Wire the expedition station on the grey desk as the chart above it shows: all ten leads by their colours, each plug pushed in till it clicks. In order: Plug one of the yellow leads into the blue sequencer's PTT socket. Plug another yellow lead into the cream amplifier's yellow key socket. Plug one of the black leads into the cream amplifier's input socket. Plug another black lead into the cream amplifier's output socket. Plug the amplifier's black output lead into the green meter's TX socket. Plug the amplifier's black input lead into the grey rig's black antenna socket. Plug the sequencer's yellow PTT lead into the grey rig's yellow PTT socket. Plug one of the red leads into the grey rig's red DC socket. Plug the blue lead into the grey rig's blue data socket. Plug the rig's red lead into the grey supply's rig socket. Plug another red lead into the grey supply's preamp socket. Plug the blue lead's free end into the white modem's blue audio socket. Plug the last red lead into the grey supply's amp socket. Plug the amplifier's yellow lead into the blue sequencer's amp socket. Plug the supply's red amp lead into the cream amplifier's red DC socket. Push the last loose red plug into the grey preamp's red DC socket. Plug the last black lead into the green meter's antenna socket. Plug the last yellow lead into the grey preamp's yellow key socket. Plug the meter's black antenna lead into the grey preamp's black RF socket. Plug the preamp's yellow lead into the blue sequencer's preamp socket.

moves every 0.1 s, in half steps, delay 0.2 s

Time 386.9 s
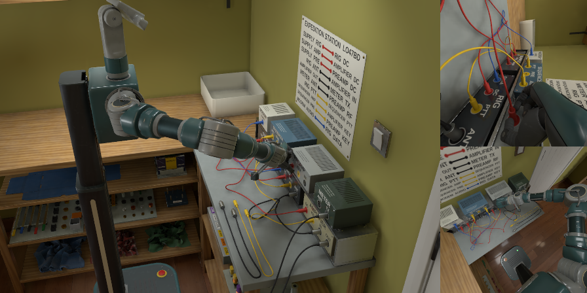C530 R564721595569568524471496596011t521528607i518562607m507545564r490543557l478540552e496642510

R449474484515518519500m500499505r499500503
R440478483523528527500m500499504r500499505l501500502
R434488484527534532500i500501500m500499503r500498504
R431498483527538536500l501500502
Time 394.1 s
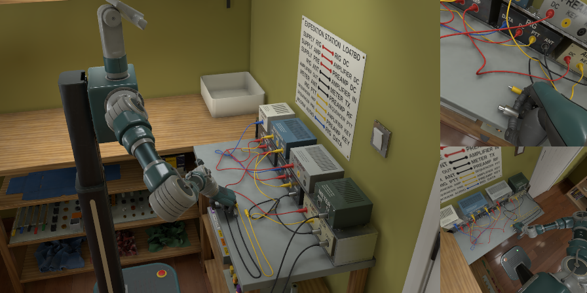C530 R500755574489598519598507520003t517533605i518559607m507543570r490540562l479540556e466673486

R518466501498506501500
R536454501500512500500m500500497r500501497l500501498
R550446499500518500500
R565442488498528501500
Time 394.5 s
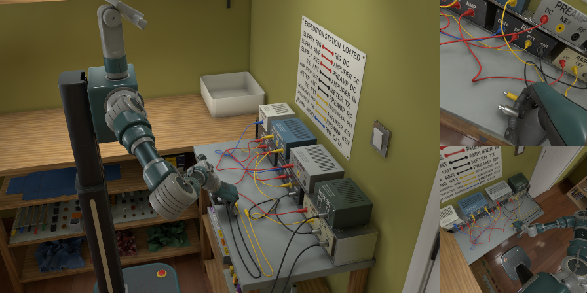C530 R503749574490598519598507517003t518534606i518559608m507544566r491540559l479540553e466671485

R573444476498538501500i505479486m500501498r499501499l500501499
R573448458498548501500
R570452447498556501500
R569456438498560501500m500501499r500501499e510484502
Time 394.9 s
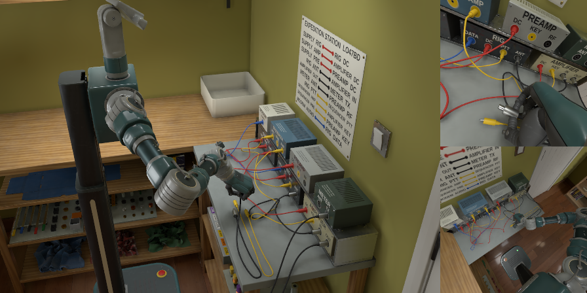C530 R518737570494598521599508493003t518534606i518559608m507544564r490542557l478541552e469668486

R567462435498562501500e513486505
R565468434498562501500e515492509
R557474433496562502500e519496513
R554480430496564502500
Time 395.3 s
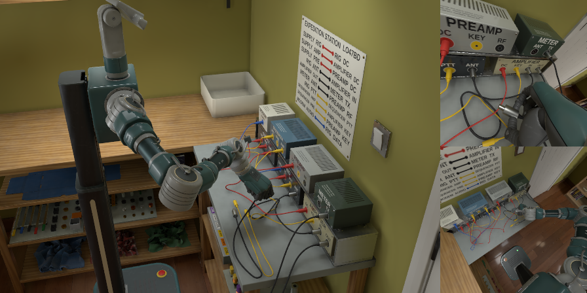C530 R534728556503598521586509449004t518534606i518559608m507545562r490542556l478542551e471665487

R552486431496564502500
R551488438498560501500
R549492447498554501500
R544494461498544501500
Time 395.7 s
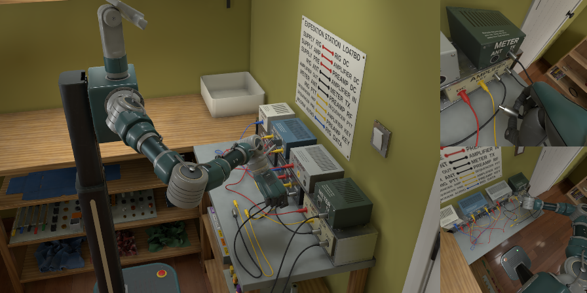C530 R546724540510598517552509415004t518534606i518559608m507545562r490542556l478542551e475665490

R537496475498532501500
R525496487497518499500
R514498496497508499500
hold
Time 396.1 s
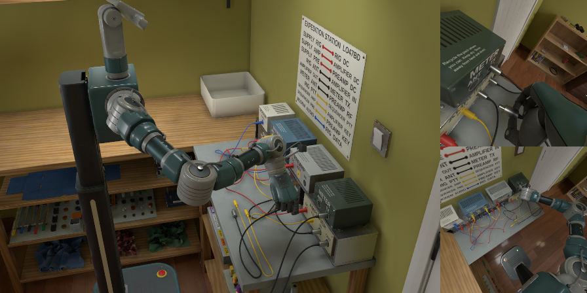C530 R556724532513598513525509403004t518534606i518559608m507545562r490542556l478542551e481667495

R501498502500502500500
hold
hold
R511500504499502498500
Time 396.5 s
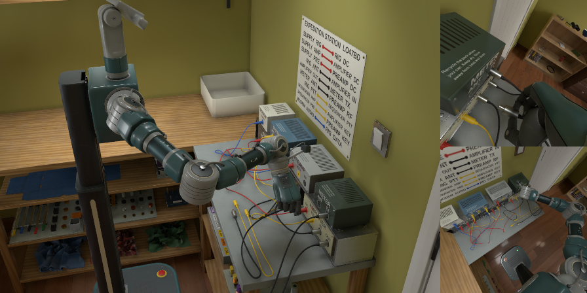C530 R557723532514598512522509403004t518534606i518559608m507545562r490542556l478542551e483667497

R523500507500504496500
R530498508500506496500
R527496506501506497500
R515496504
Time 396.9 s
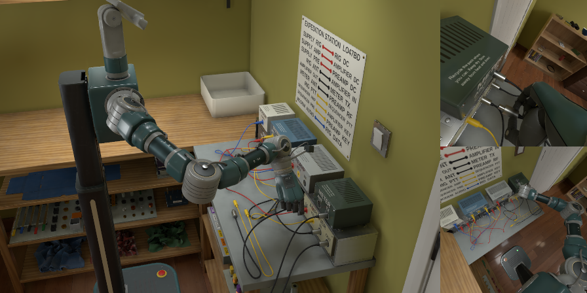C530 R561724533516598512520508402004t518534606i518559608m507545562r490542556l478542551e484668498

hold
R498498501499500498500
hold
R499500503
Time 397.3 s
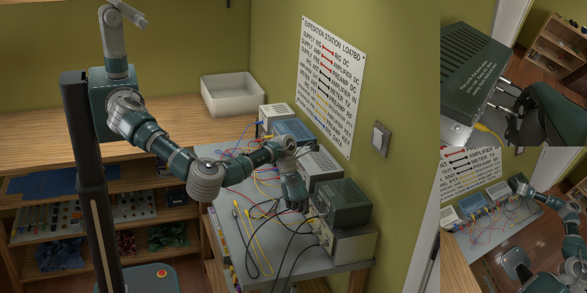C530 R564723533517598512518509402004t518534606i518559608m507545562r490542556l478542551e487669501

R509500505499502498500e508496507
R520498506501504497500
R526498508501506497500
R523498507
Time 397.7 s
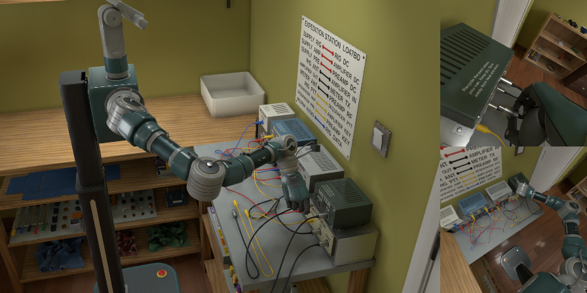C530 R566724533518598511517508402004t518534606i518559608m507545562r490542556l478542551e487669502

R516498506
R508496503500502500500
R503496501
hold
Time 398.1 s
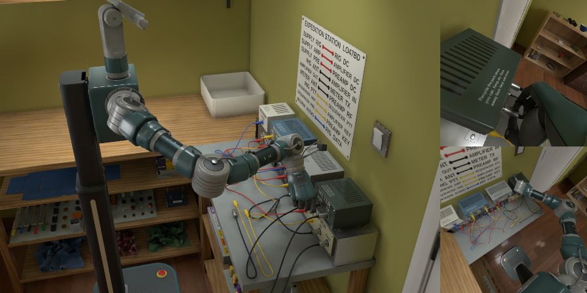C530 R571724535519598511515509401004t517534606i518559608m507545562r490542556l478542551e490669506

hold
R503498503
R507498506499504498500
R512498508499508498500
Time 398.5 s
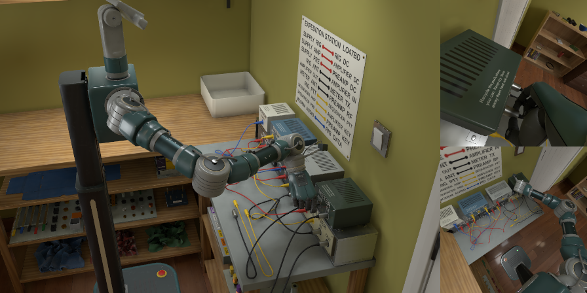C530 R571724535519598511514509401004t517534606i518559608m507545562r490542556l478542551e491669507

R516496511500510500500
R516496511500508500500
R517496510500506500500
R515496509
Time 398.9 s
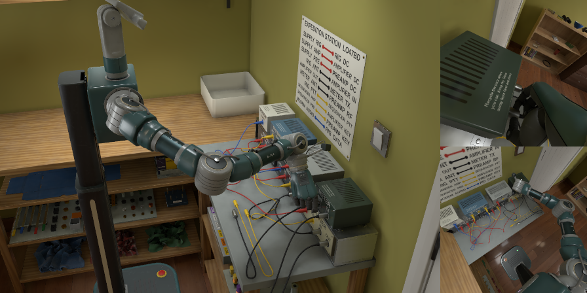C530 R573723535519598510508508401003t515534605i518560608m507545562r490542556l478542551e493670509

hold
Rt507519489i505478485r500501500
hold
Rt506515493i504483490
R503496507t502505498i501493497r500499500
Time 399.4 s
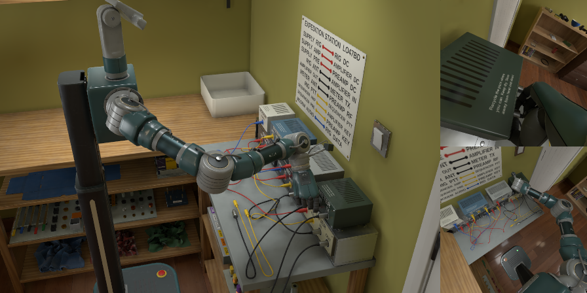C530 R574723535519598509506508401003t514535605i518560608m507545562r490543556l478542551e494670512

R500498504t500499500i500499500
R497498503i500500499
Rt500498500i500500499
R495498502t500497501i500501499
R493496503t500494501i499505499m500499502r500500501l500499501
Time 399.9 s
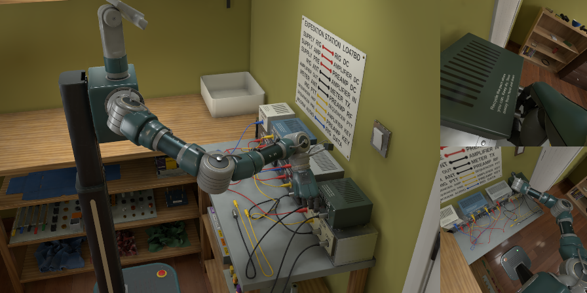C530 R575723536520598509506508401006t514533605i518563609m507545562r490542556l478542551e494670511

R490492502t502494500i500505499m500499506r500498503l500498504
R484484498t502499500i500502499r500499506l500499503
R470476496499496498500i500499500m500499506r500499505
R450472496501490497500t501502500i500498500m500499505r500500504l501500502
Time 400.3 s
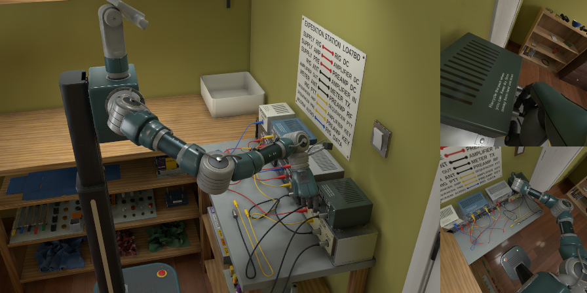C530 R573722536519598510507508401014t515527606i517568608m507544566r490541558l478540554e494670511

R429472499502482499500t501501500i500498500m500500505e458482440
R415474505502472499500t501500500r500500502l500500502e448478433
R408480515501462497500r500500502l500500502e439480433
R409486526503454497500r500500502e437478438
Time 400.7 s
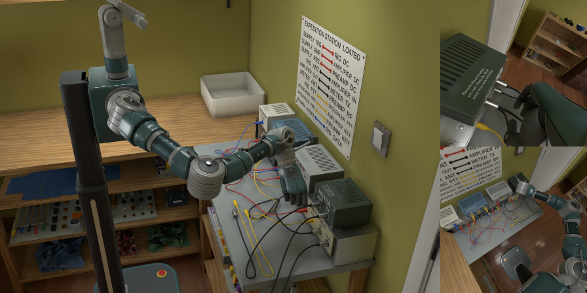C530 R561717535520597512517509402010t516529606i517565608m507544573r490540563l479540556e487667501

R417490535502446495500m499500501r500500502l500500502e437474443
R425494543502440495500
R433504552505436496500
R440516557505436496500l501499501
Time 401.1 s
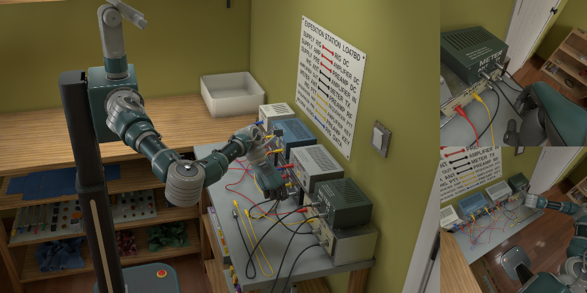C530 R543714541518596520551508415011t517529606i517565608m506544574r490540566l478540558e474662488

R451528562504438494500
R460540566504438494500
R463548569504438494500
R462552567504438494500
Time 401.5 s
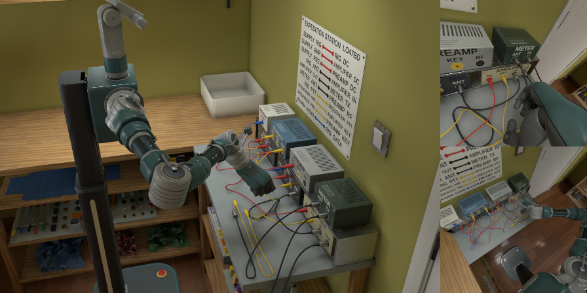C530 R531718554510595529585507448011t517529606i517565608m506544574r490540566l479539559e465659482

R459562565504440494500
R456570559504442494500
R454574549504448494500
R455576538502458495500e507522510
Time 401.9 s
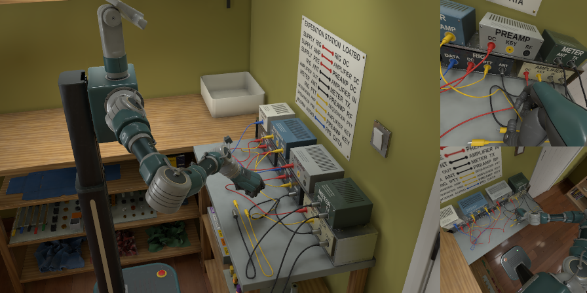C530 R522731569499594533600504492011t517529606i517565608m506544574r490540566l479539559e464663482

R461568526501470497500
R470550516501482497500
R476534506502492499500
R485518500
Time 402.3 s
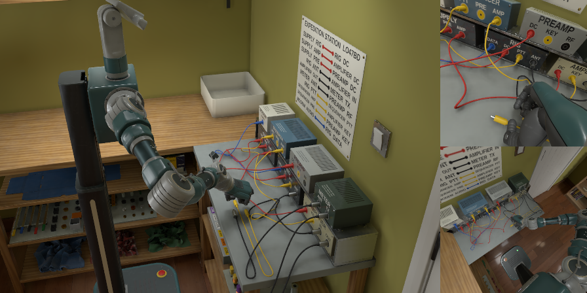C530 R513746576493594533598501520011t517529606i517565608m506544574r490540566l479539559e465668484

R493508499
hold
hold
hold
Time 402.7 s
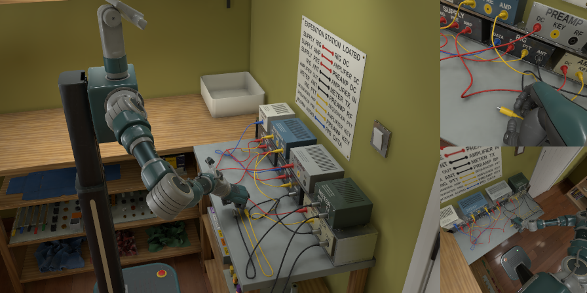C530 R511750576492594533597500522011t517529606i517565608m506544574r490540566l479539559e464670484

R499500503
R501502506
R503504507500498500500
R503504507
R501504508
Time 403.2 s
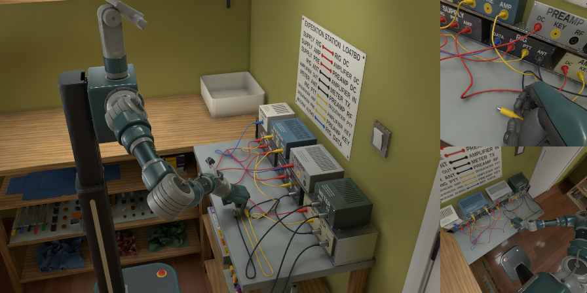C530 R511750577492594533597500522011t517529606i517565608m506544574r490540566l479539559e465671484

R502506510499498498500
R503506507
R502508504
R499508503
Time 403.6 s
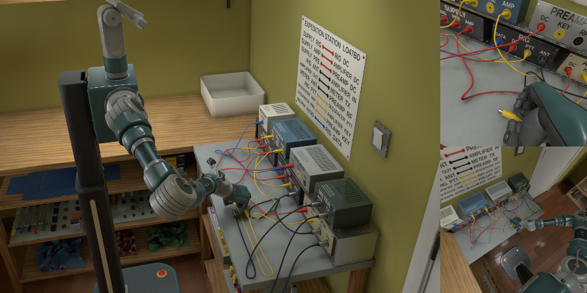C530 R512752578492594533597500524011t517529606i517565608m506544574r490540566l479539559e466672486

R497508503
R497510503
R499510503
R498510501
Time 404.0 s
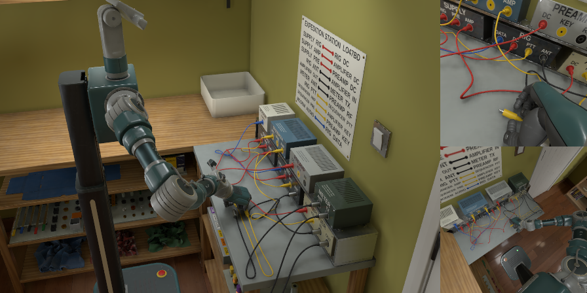C530 R513754578492594533597500524011t517529606i517565608m506544574r490540566l479539559e467673486

R498510501
R498510501
R498498501
Rt500500501
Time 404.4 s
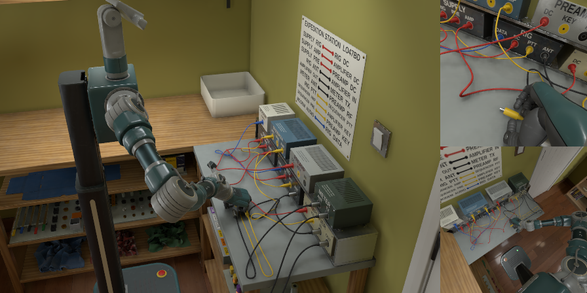C530 R513756579492594533597500524010t517529606i518565607m506544574r490540566l479539559e467675487

R498500501r499500500
hold
hold
hold
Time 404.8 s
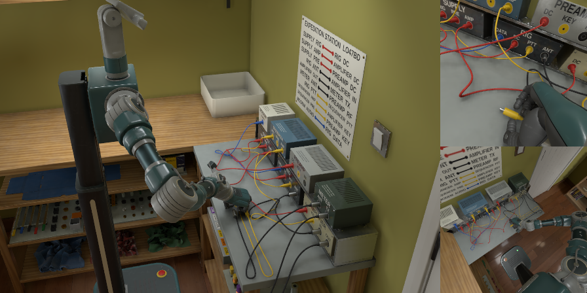C530 R513756578492594533597500524010t517529606i517565608m506544574r490540566l479539559e467675487

hold
hold
R498502501t500502500i500497500
Rt500504500i500495500
hold
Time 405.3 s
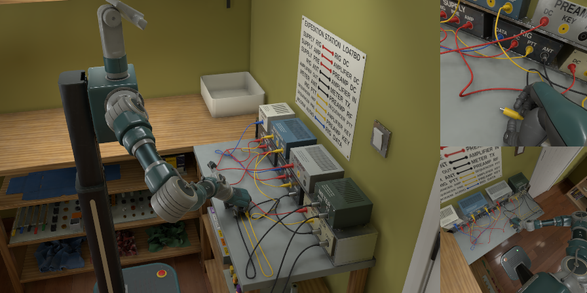C530 R513756578492594533597500524010t517530606i517565608m506544574r490540566l479539559e467675487

Rt500503500i501495500
Rt500502500i501495500
Ri501495500
R496502502t500498500i500499500
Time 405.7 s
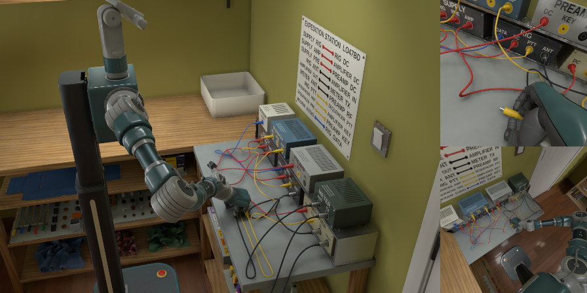C530 R513756578492594533597500524004t518533606i518561608m506544574r490540566l479539559e467675487

Rt501506497i501493496m500500499r501500498l500500499
Rt502515491i503486490m500500497r501500497l500500497
Rt503521488i504482487l501500497
Rm500500497r500500497
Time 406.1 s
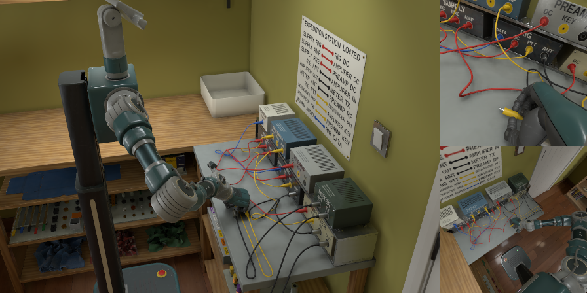C530 R513756578492594533597500524003t518533606i519558607m506544574r490540566l479539559e467675487

R498496501t502520488i504481488m500500497r500500497l501501498
R498488501t502518490i504483490m500500497l501500498
R503470501501506502500t502517490m500500497r500500497l500500498
R509450500502514504500t501513493i503487493m500500497r500500497l500500498
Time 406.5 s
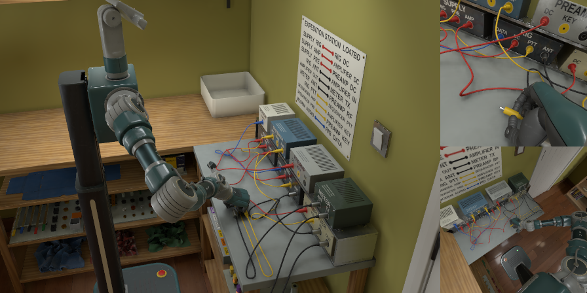C530 R513756578492594533597500524000t518536605i519557606m506544570r490540562l479539556e467675487

R518436496503528507500t501509495i502491495m500500497l500500498
R528426494505542511500t501508496m500500497r500501497l500501498
R532430492507552515500t501510495i502490495m500500497l500501498
R536440493507558515500t501512493i502488493m500501498
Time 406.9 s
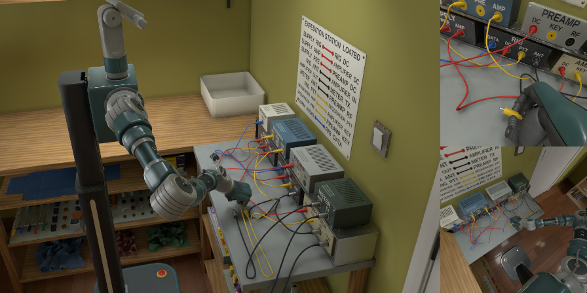C530 R515746578493593535599503513000t518536606i519557607m506544566r491540559l479539553e466671485

R540450491507564516500t501515492i502486492r499501499l500501499e528500518
R542458492507566516500t502517490i503484490e535502524
R541464495506566517500t503519489i503482488r499501499l500501500
R540470495506566517500t503520487i503481487r500502499l500501500
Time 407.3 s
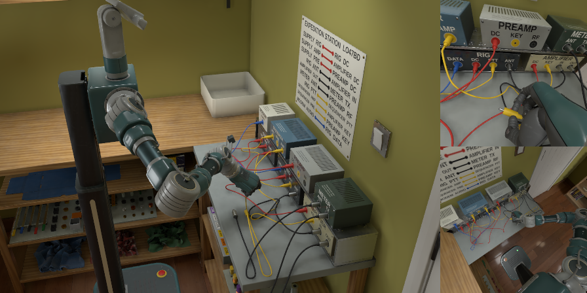C530 R524732576500591542594514470000t518535606i520557607m506545563r490541557l479541551e470670487

R541476499507566516500
R540482502507564516500
R542488505506560517500
R543492507505556515500e541514552
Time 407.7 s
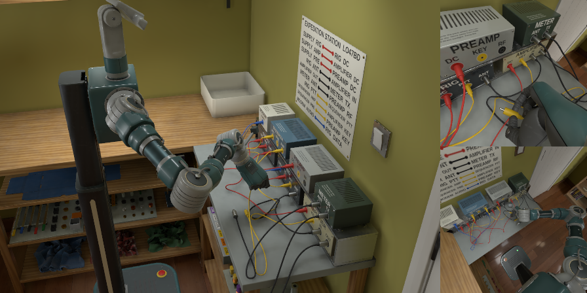C530 R533726574510589545566528430000t517536605i519556607m506545563r490543556l478542551e479673495

R540494511505544511500e536506545
R534496511503532507500t503519489i504482488m500500499
R524498509502518504500t503516490i503484489
R514498507500508500500t502512493i502488493m500501498r500501499l500500499
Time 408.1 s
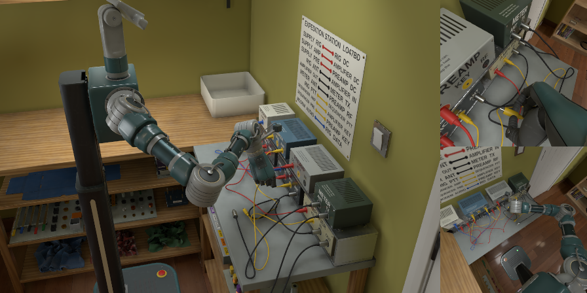C530 R543724576519588544529537412000t517536605i519557607m506545563r490543556l478542551e487676506

R506500504t502508495i502491495
Rm501500500
Rr499500500
R496498502
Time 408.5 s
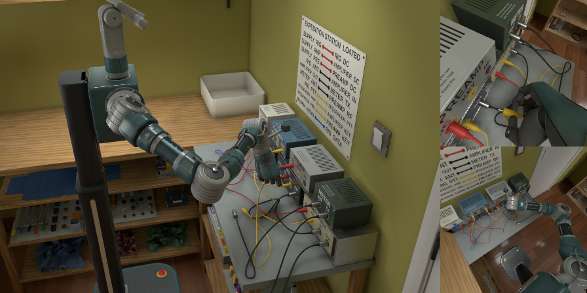C530 R547724577521588542520538410001t518535606i522556608m506546561r490544555l478542550e490677510

hold
hold
R510498502498504510500
R521496504497508517500
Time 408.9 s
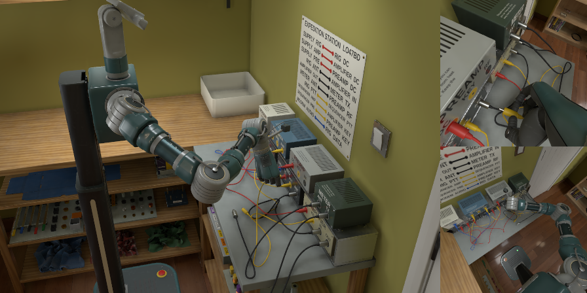C530 R547724577521588542521538410001t518535605i520557607m507545562r489544555l478542550e490677510

R526494508496508520500
R523494507495508518500
R513494505
R501498502499502503500
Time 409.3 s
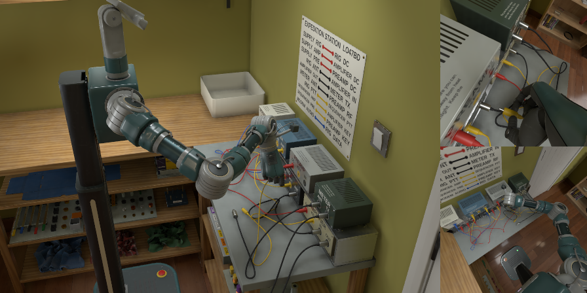C530 R551724577514591540512538408001t518535605i520557607m507545562r489544555l478542550e494677515

hold
R498498501
hold
R509498505
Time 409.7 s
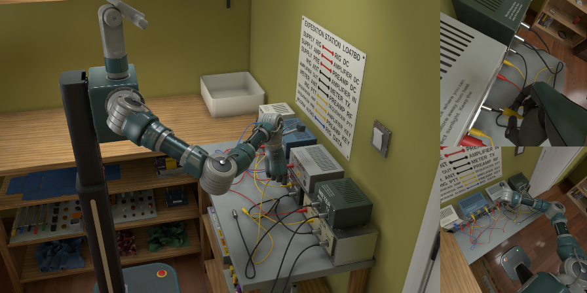C530 R553723577510592538508538408001t518535605i520557607m507545562r489544555l478542550e496676518

R519498507
R528498509
R532500508
R526500508
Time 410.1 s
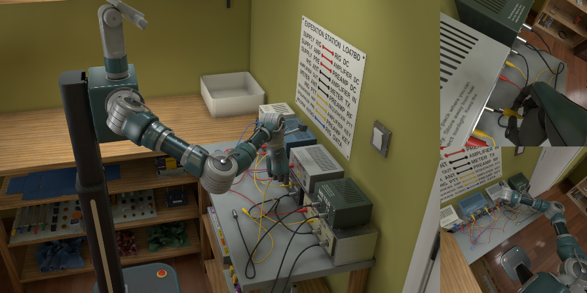C530 R555723578510592539509538408001t518535605i520557607m507545562r489544555l478542550e497676520

R516498506
R507496506
R503498503
R503498503t503511495i501489494m499500501l501500501
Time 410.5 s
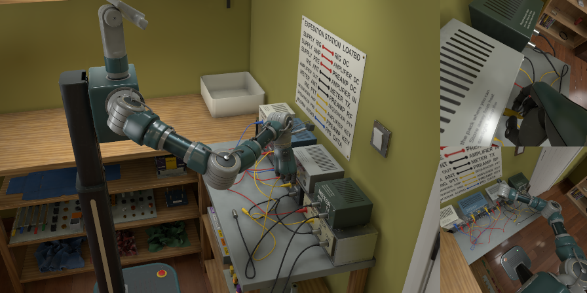C530 R561723579510592538508538408001t518535605i520557607m507545562r489544555l478542550e499675524

Rt503514493i501487492
R503498503t504516491i502485490
Rt504518490i502483489
R502498504t505521487i503481486
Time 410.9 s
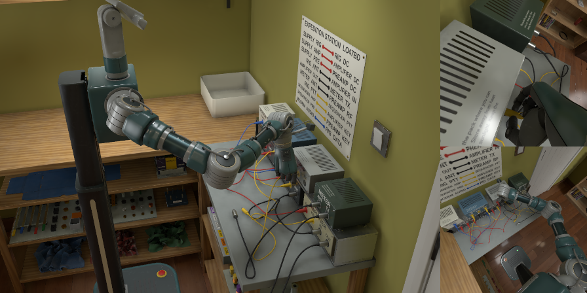C530 R561723579510592538508538408001t517535605i520557607m506545563r489544555l478542551e499675524

R494498501
R483500497i504481487
R471500493t503519488i504482488
R464498492t502515492i503486491m500500499l500500499
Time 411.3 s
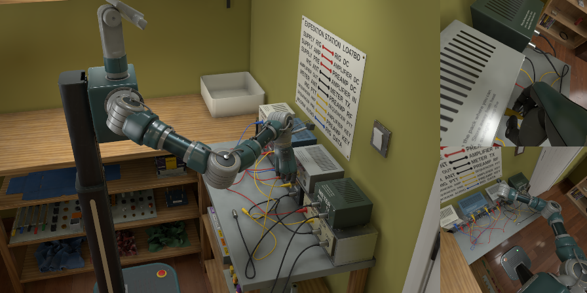C530 R561723580511592538509538408000t518536605i519556607m506545563r489544555l478542551e499676524

R466496493t501510495i502490494m500501498r500500499e489498476
R472498495500498500500t501508496i501492495m500500499e492496482
R482498499
Rl500500501
